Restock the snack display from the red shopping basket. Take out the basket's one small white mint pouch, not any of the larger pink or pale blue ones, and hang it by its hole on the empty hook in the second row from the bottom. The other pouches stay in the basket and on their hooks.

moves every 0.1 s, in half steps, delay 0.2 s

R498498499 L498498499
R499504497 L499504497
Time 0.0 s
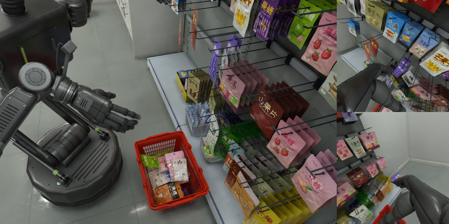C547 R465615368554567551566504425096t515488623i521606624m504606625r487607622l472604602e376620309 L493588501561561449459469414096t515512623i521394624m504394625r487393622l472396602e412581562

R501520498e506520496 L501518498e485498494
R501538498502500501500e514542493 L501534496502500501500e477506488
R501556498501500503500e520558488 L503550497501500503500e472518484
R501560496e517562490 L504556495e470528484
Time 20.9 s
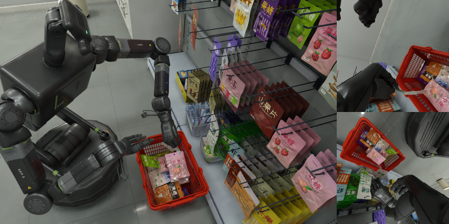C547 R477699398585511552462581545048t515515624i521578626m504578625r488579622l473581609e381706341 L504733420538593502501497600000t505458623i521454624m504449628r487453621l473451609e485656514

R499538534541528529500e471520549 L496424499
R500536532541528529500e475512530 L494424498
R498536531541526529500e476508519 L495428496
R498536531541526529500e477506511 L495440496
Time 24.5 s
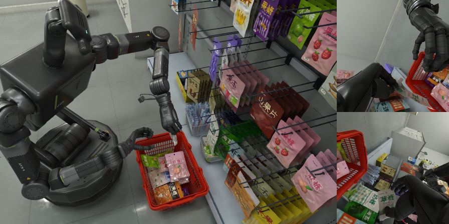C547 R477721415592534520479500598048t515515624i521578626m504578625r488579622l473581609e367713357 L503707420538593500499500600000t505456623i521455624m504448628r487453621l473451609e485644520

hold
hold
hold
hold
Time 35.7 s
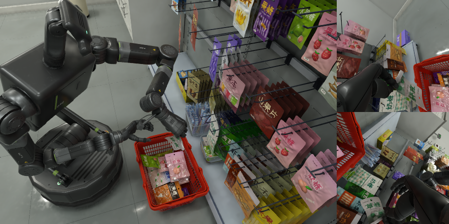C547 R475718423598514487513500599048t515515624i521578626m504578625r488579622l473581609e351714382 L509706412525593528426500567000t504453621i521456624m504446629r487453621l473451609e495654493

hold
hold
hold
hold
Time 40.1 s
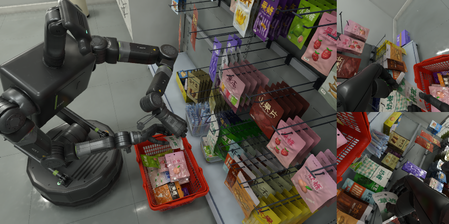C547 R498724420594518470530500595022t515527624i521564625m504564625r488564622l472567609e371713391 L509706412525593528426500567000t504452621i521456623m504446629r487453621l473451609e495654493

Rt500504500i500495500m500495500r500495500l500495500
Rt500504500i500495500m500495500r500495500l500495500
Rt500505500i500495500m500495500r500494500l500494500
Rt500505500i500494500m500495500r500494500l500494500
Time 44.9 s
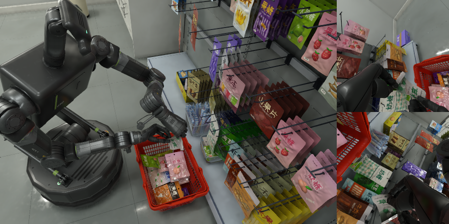C547 R498724420594518470530500595000t517539625i521554627m503550626r488547622l473549610e371713391 L509706412525593527426500567000t504453621i521455624m504446629r487453621l473451609e476688488

R499494502491492495500 L501488511t507524503i501474502m500484497r499479501l498476501e505494510
R499492502486488493500 L501482517t507527503i500472501m500480497r499477500l500476500e507488515
R501488504482484490500 L499476523t508523501i499475499r501484499l502485499
R503484503479480488500 L497468528t505511500i499484497m500491499r501490499l502492499
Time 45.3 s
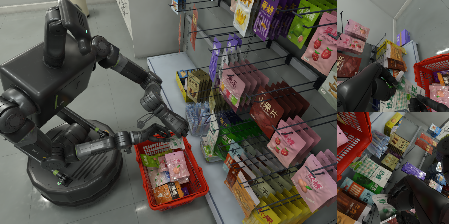C547 R498724421596514474526505596000t516539625i522554627m503550626r488547622l473549610e372714387 L509705414525593528426500567023t510472624i521435627m504433626r486435622l470431611e475690489

R499490504472476484500 L497460528t503504500i500495499r501495499l501496499
R495496502462470481500e536494407 L501454522497500503500i501501500r500497500
R491498501457468477500 L508448526489500507500
R493496502455468476500e542482409 L519440538480498510500i500502501
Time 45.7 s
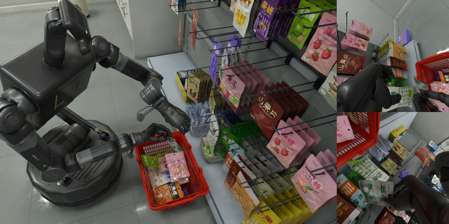C547 R498721422599502485514518597000t517539625i522554627m504548625r488547622l473549610e376714376 L509699419525593527426500567045t515483624i521422624m504424625r487425621l472423610e476688492

R495494502455470476500 L526444553471496516500
R496492505454472474500 L530452561464496519500
R496490505455472472500e549466430 L531466565461496521500
R496490505455472472500 L530474567459494520500
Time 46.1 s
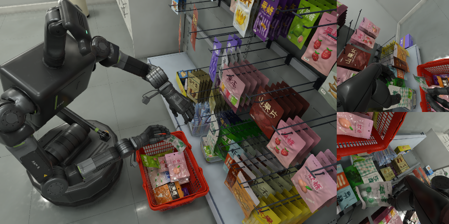C547 R497720424598483511499550587000t515540625i522554627m503549626r488547622l473549610e386710355 L514688428515598510424505565043t515483624i521424626m504424625r487424622l472422609e475684504

R496488505455474472500 L526482566459492522500
R497486508455474472500 L522490565459490522500
R497484509457474471500 L517496563459490522500
R499484508455474470500 L513500560459490522500
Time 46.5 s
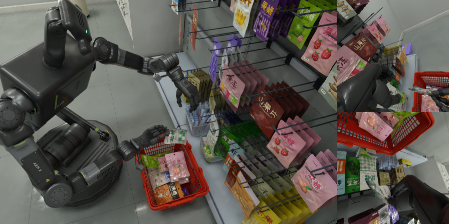C547 R496719426591473533496572569000t515539625i522554627m503550626r488547622l473549610e393704346 L518685438502599485421510560043t515483624i521424626m504424625r487424622l472422609e468683516

R499484508455474470500 L510504556459492522500
R499480510455474470500 L507508555457492521500
R501478511458476469500e545456479 L503510552459490520500
R500478513456476468500e541462486 L498512550459490522500
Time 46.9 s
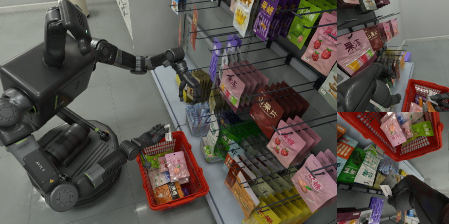C547 R496716429577470557503590544000t516538625i522553626m503550626r488547622l473549610e403695338 L521685449489590458415514552043t515483624i521424626m504424625r487424622l472422609e455687523

R501478515456476468500e542458489 L493512544459492522500
R501476515456474468500e546450488 L490516543459492522500
R501474515457474466500e547448491 L486516540459492522500
R501474515458476467500e542456495 L483518537459492522500
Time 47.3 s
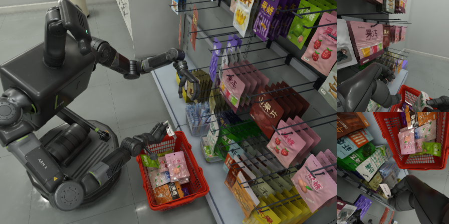C547 R495712432557477579521597514000t515539625i522553626m503550626r488547622l473549610e413685334 L520687459480568430410515540043t515483624i521424626m504424625r487424622l472422609e442696521

R501474517458478467500e538462500 L480518533459494522500
R502474518457478466500 L478516533459494522500
R502472520457478466500e535460508 L474516531459494522500
R502470520457478464500e530468510 L471518530459494522500
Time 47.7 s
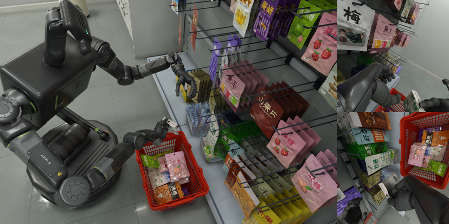C547 R495708436539491592542590491000t515538625i521552626m503550627r488547622l473549610e421677333 L516690465475542413406511532043t515483624i521424626m504424625r487424622l472422609e433702516

R502472520457480464500 L469518528459496522500
R502472520457482464500 L468518527457496521500
R502470520457482464500 L466518526457496519500
R501472522457482464500 L464518526457498519500
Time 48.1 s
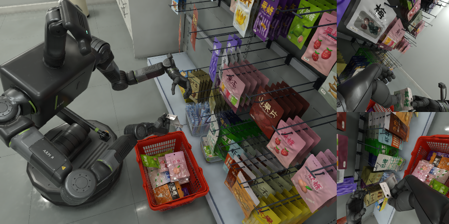C547 R496703440526512596565571474000t516538625i521552626m504549626r488547622l473549610e427670335 L510693471475511404404505526043t515483624i521424626m504424625r487424622l472422609e424706510

R504472520458484462500 L467514523461500516500
R501472522459484461500e532458524 L473512516468500512500
R500472519464486464500 L482508509481500506500
R501474517472490471500 L492504504492500504500
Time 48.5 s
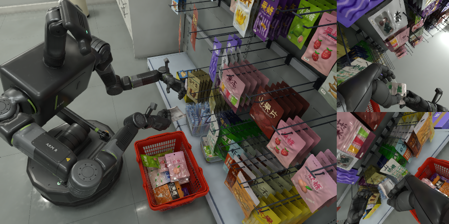C547 R496699444521534592583543466000t516536626i521551626m504548625r488547622l473549610e433662339 L504696476476483404403501524043t515483624i521424626m504424625r487424622l472422609e418709504

R501482511482494483500 L498502499
R501492504492498493500
hold
R498498499
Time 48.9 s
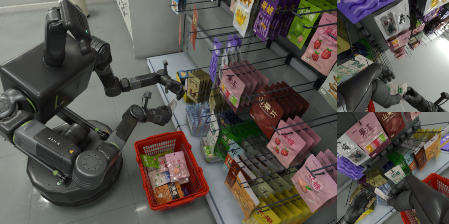C547 R496696447521544587590526465000t516536626i521551626m504547625r488547622l473549610e436657342 L504697476477479405403500524043t515483624i521424626m504424625r487424622l472422609e417710503

hold
hold
hold
hold
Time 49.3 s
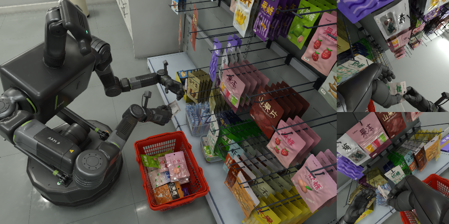C547 R496696447521544587590527465000t517536626i521551626m504547625r488547622l473549610e436657342 L504697476477479405403500524043t515483624i521424626m504424625r487424622l472422609e417710503

hold
hold
hold
hold
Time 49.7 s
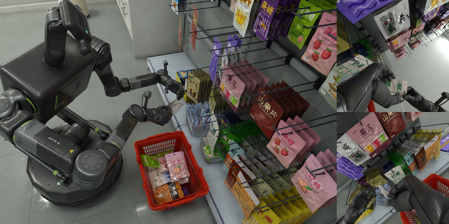C547 R496696447521544587590527465000t515537625i521551626m504548625r488547622l473549610e436657342 L504697476476479405403500524043t515483624i521424626m504424625r487424622l472422609e417710503

hold
hold
hold
hold
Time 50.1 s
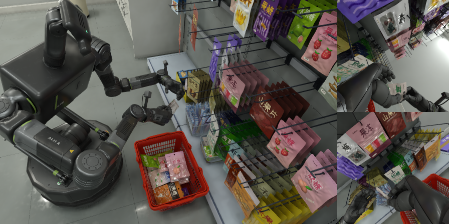C547 R496696447521544587590527465000t516536626i521551626m504549625r488547622l473549610e436657342 L504697476476479405403500524043t515483624i521424626m504424625r487424622l472422609e417710503

hold
hold
hold
hold
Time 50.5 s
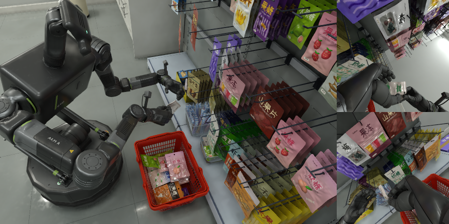C547 R496696447521544587590527465000t513538625i521551626m503551627r488547622l473549610e436657342 L504697476476479405403500524043t515483624i521424626m504424625r487424622l472422609e417710503

hold
hold
hold
hold
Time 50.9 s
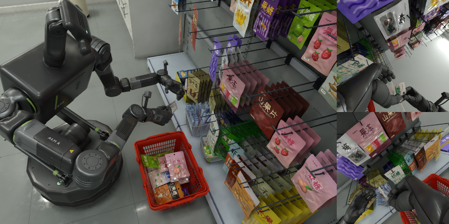C547 R496696447521544587590527465000t513537625i521550626m503550626r488547622l473549610e436657342 L504697476476479405403500524043t515483624i521424626m504424625r487424622l472422609e417710503

hold
hold
hold
hold
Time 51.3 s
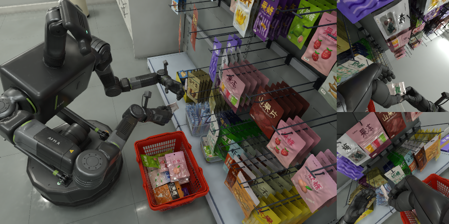C547 R496696447521544587590527465000t512538625i521550625m503551627r488547622l473549610e436657342 L504697476476479405403500524043t515483624i521424626m504424625r487424622l472422609e417710503

hold
hold
hold
hold
